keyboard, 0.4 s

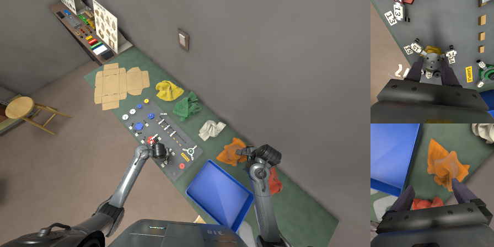R 339 725 62, 0 100 0, 7 0 100, 94. L -143 871 102, 0 100 0, 97 0 24, 45. Base. Camera 928, 0 93 36, 100 0 0

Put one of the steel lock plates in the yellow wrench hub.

L> f9 x10
